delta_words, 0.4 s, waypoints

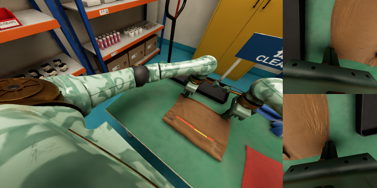R 428 454 203, -2 100 -2, 63 3 77, 3. L 269 454 335, -1 100 -2, -63 -2 -78, 3. Base. Head 40 53. Camera 1267, 0 80 61, 100 0 0

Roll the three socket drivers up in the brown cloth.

R left 1 down 3 near 2 tipaway 0 close 3 L left 2 down 3 near 2 close 3 B500500500
